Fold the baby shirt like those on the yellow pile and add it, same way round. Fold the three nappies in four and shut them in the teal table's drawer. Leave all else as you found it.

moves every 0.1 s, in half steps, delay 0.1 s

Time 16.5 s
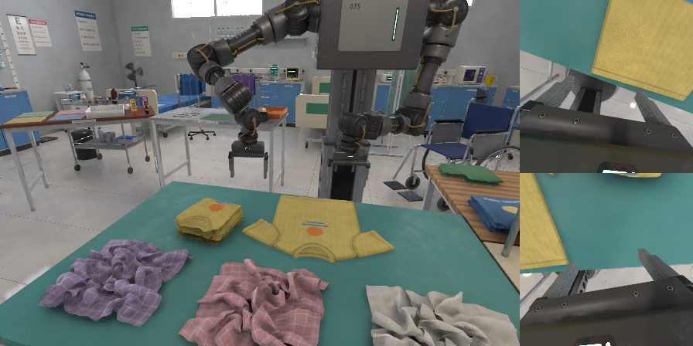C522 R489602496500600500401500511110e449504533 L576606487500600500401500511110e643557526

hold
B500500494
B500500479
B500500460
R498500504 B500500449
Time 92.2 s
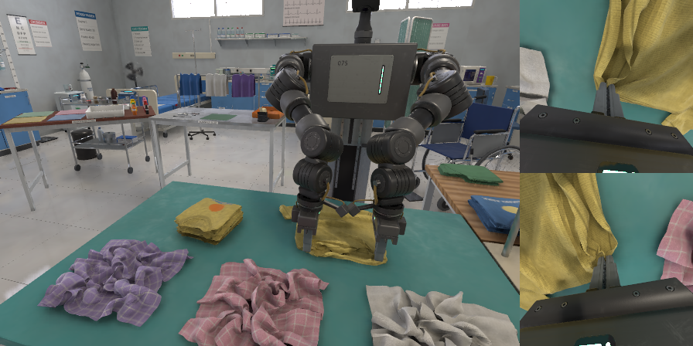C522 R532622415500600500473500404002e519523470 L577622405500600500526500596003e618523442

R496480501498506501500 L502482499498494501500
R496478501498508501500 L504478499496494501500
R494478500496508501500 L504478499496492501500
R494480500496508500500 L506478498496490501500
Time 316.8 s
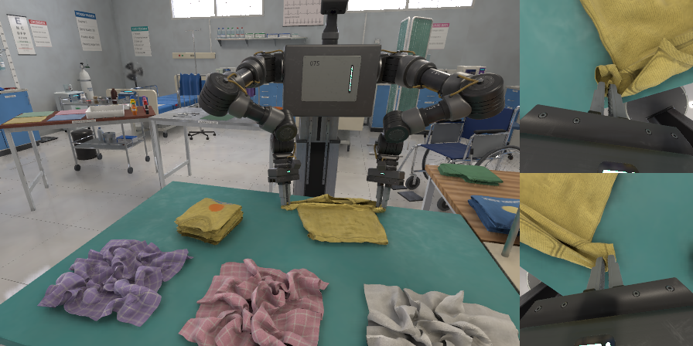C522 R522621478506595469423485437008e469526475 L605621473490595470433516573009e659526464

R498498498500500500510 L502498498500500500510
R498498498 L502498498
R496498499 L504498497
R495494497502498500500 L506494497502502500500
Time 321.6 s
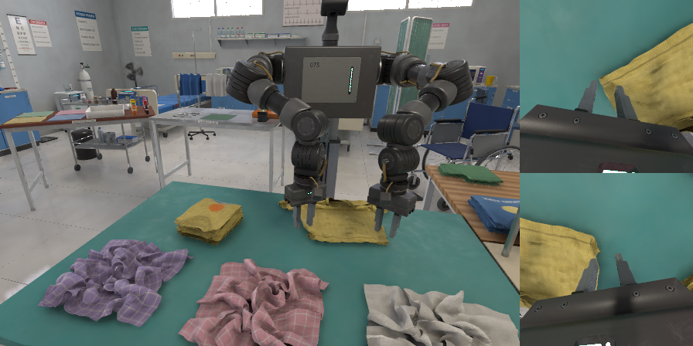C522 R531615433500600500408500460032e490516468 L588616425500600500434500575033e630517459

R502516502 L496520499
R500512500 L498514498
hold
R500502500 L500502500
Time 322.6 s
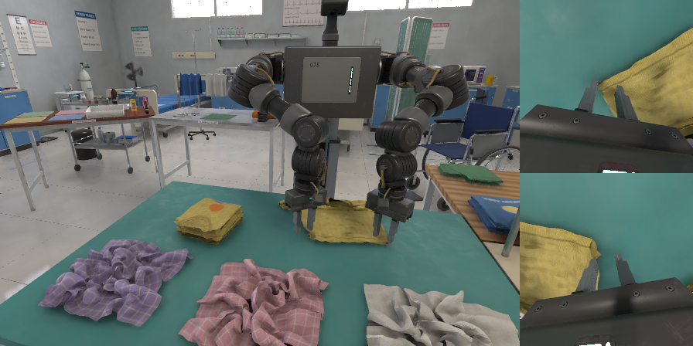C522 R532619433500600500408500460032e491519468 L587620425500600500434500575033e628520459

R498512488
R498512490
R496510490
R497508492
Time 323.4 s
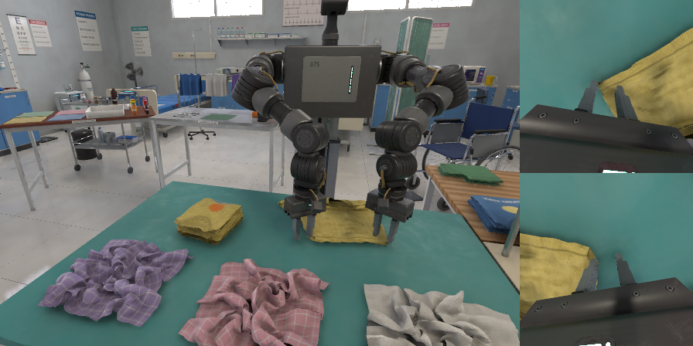C522 R531622430500600500408500460032e494521468 L587620425500600500434500575033e628520459

hold
L500502502
R500502500 L500504502
R500504500 L500506502
R500506500 L500506500
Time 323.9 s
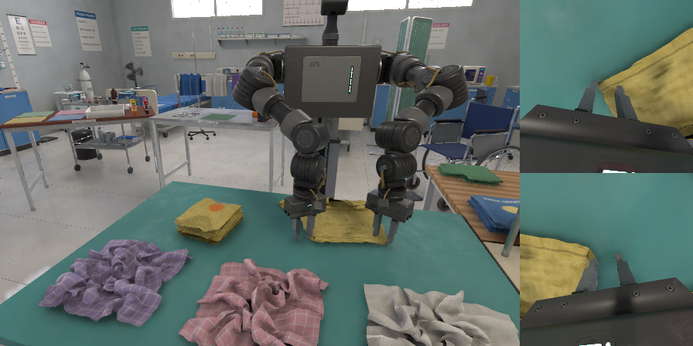C522 R531622429500600500408500460032e494521468 L587620425500600500434500575033e628520459

R500506500 L500506500
R500506502 L500506500
R500506502 L500504500
L500506500
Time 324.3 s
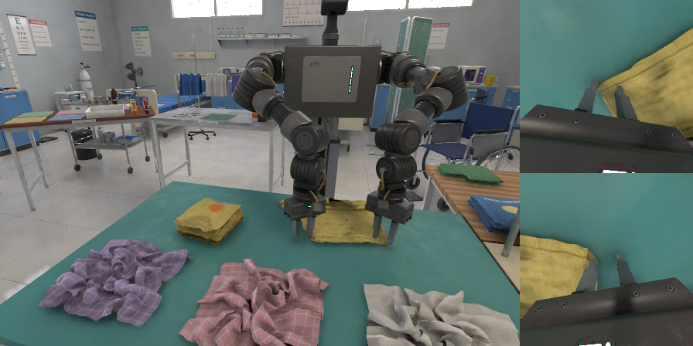C522 R531623429500600500408500460032e495522468 L587621425500600500434500575033e628521459

R500506500
L498506500
R500504500 L498506498
L500508500
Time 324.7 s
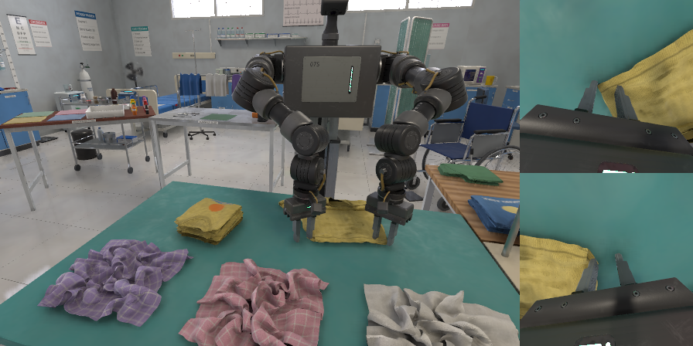C522 R531623429500600500408500460032e495522468 L587622425500600500434500575033e627522459

L500506500
L500506500
L500506500500500500495
L500508500
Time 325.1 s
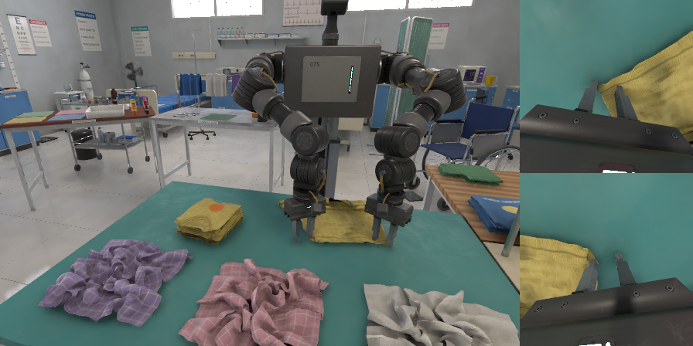C522 R531623429500600500408500460032e495522468 L587623425500600500434500575033e627522460

R500506500
hold
L500506498500500500496
hold
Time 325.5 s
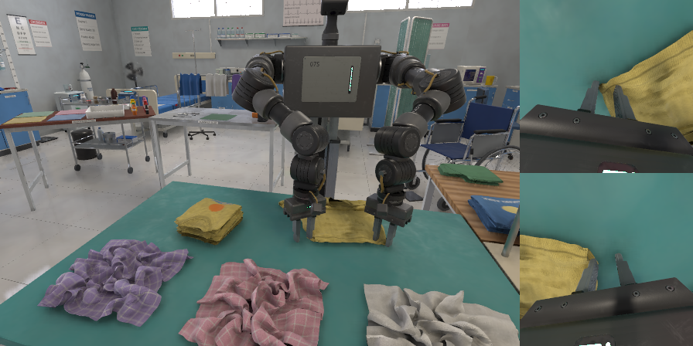C522 R531623429500600500408500460032e495522468 L587623425500600500434500575024e627523460

hold
L502506500
L502506500500500500496
hold
hold
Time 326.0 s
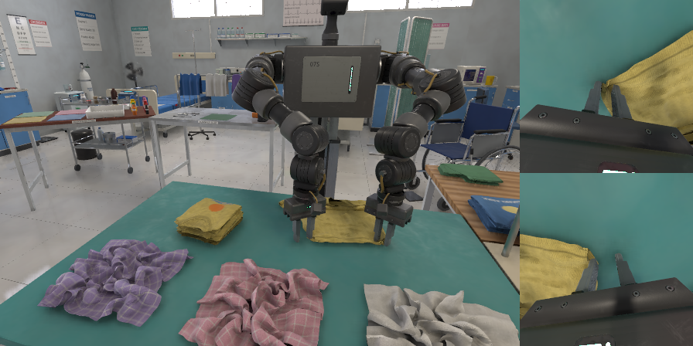C522 R531623429500600500408500460032e495522468 L587623425500600500434500575020e627523460

R500504500
L502506498500500498496
R500506500
hold
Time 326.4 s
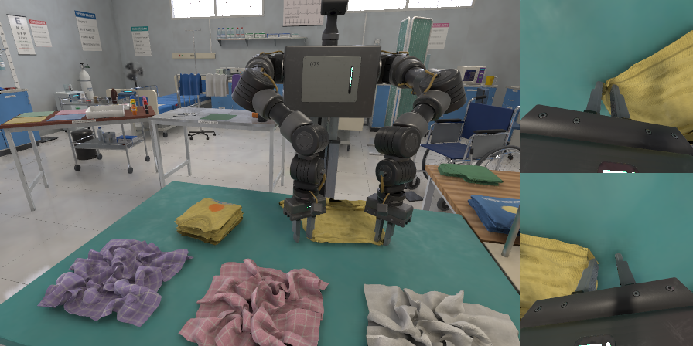C522 R531623429500600500408500460032e495522468 L587623425500600500434500575016e627523460

hold
L502506500500500500495
hold
hold
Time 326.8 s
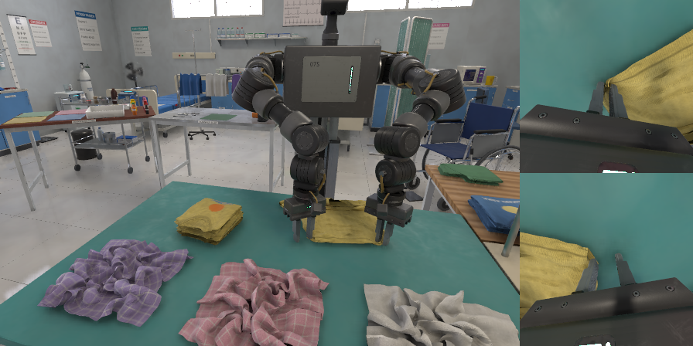C522 R531623429500600500408500460032e495522468 L587623425500600500434500575012e627523460

hold
L502508500500500500497
hold
R500504500 L502506500
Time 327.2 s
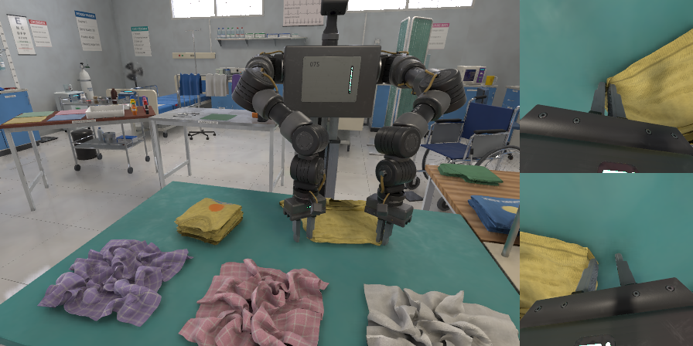C522 R531623429500600500408500460032e495522468 L587623425499600500434500575007e627523460

hold
R500506500 L502506500500500498497
hold
L502506500500500498504
hold
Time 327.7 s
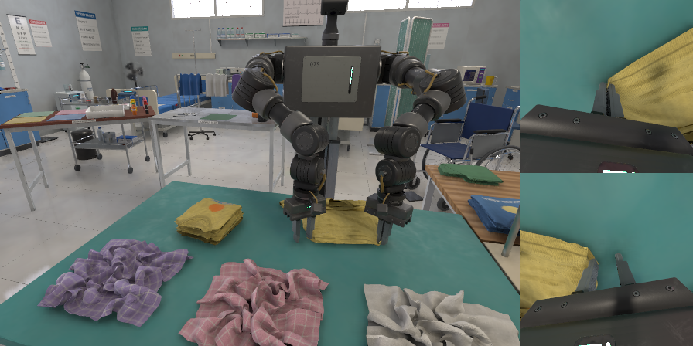C522 R531623429500600500408500460032e495522468 L587623425500600500434500575003e627523460

L502506500500500500495
hold
hold
hold
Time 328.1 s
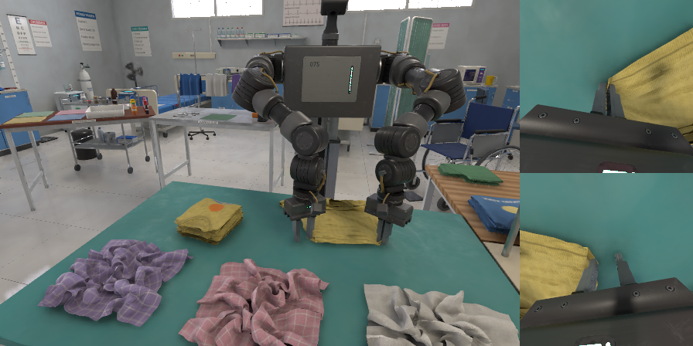C522 R531623429500600500408500460032e495522468 L587623425500600499434500575003e627523460

R498506500
R496506499 L502508500
R491506497
R485506496 L502506500
R481506495
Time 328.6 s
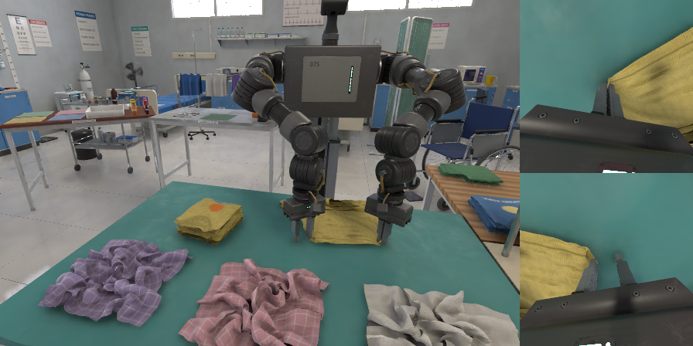C522 R530623429500600500408500460032e494522468 L587623425499600499434500575003e627523460

R477506496
R475506494
R475506494
R477506494
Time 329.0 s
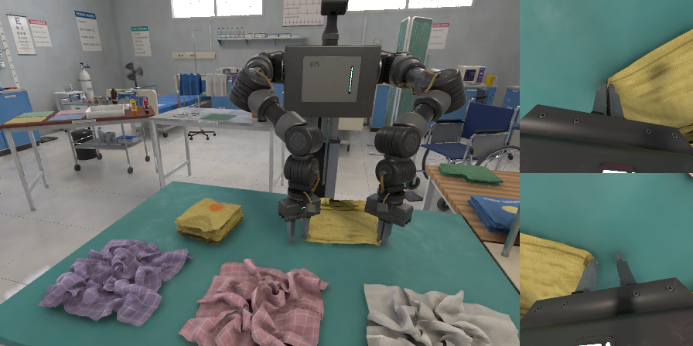C522 R527623428500600500408500460032e492522468 L587623425499600499434500575003e627523460

R477506496
R481506497
R488506498
L502508500
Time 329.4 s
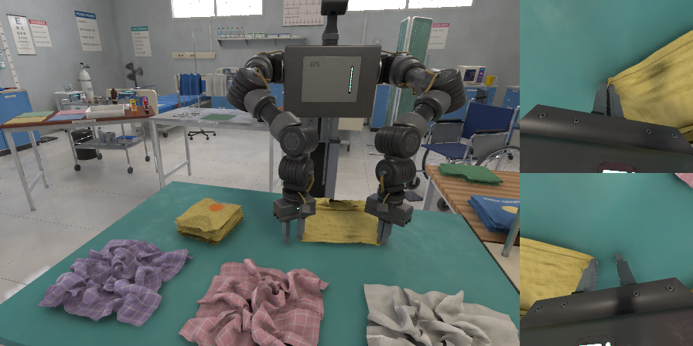C522 R524623428500600500408500460032e490522468 L587623425499600499434500575003e627523460

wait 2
R496504499
R496500501
R498494500
R500488500
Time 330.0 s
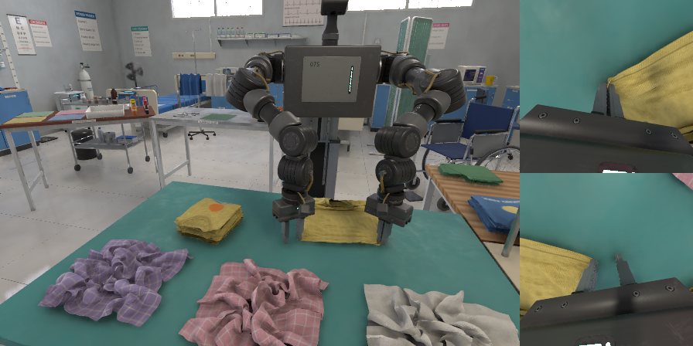C522 R523623428500600500408500460032e489522468 L587623425500600500434500575003e627523460

R502482500
R504482499
R504488501
R506494501
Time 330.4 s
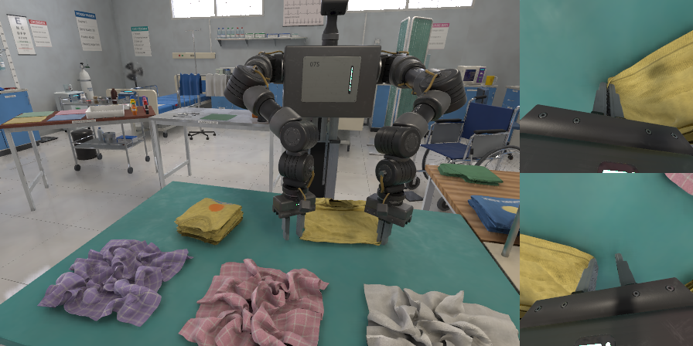C522 R523620428500600500408500460032e489520468 L587623425500600500434500575003e627523460

R511500502
R517502505
R521504507
R524502508
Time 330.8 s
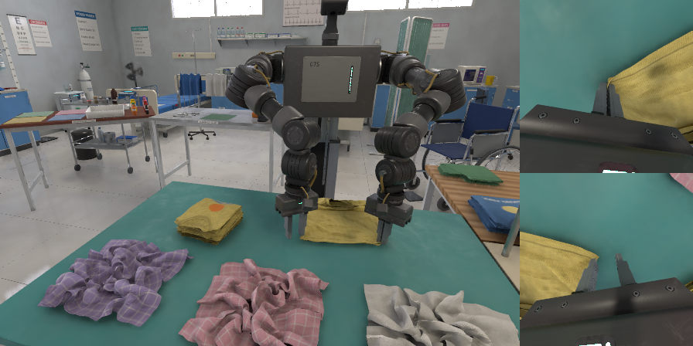C522 R525620429500600500408500460032e490520468 L587623425500600500434500575003e627523460

R523502506
R519504507
R515504504
hold
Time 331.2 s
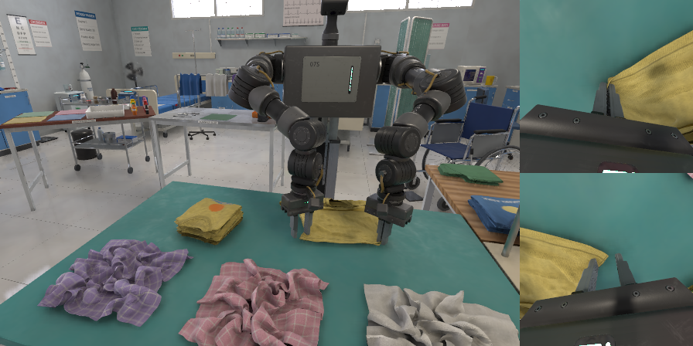C522 R529620430500600500408500460032e492520468 L587623425500600500434500575003e627523460

R504500499
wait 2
R502504498
R503506495
R505508495
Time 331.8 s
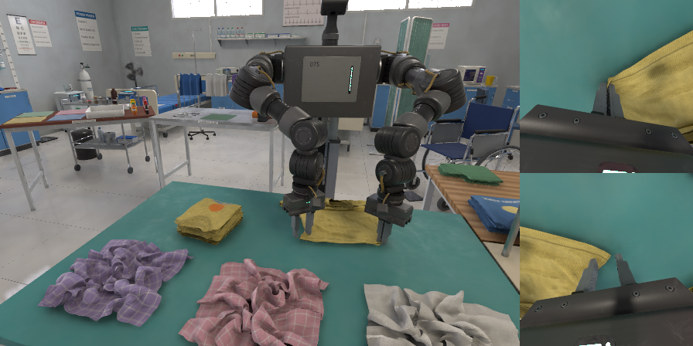C522 R530620430500600500408500460032e493521468 L587623425500600500434500575003e627523460

R505508495
hold
hold
hold
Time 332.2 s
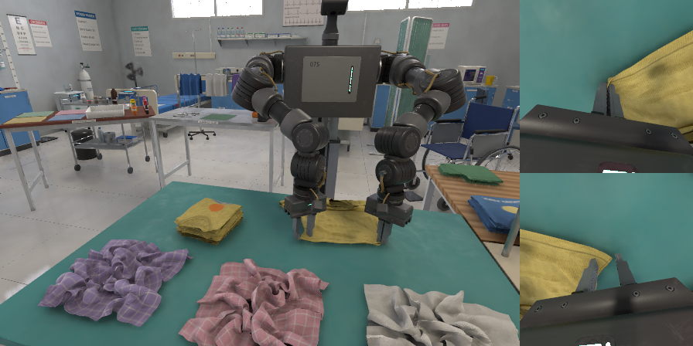C522 R531622430500600500408500460032e494522468 L587623425500600500434500575003e627523460

hold
R502502498
R502504498
R502508498
R500508500
R500508500
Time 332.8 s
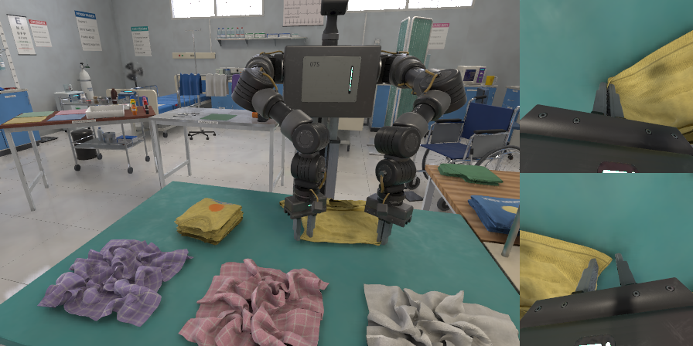C522 R531622429500600500408500460032e495522468 L587623425500600500434500575003e627523460

R500508500
R500508500
R500508500
R500508500
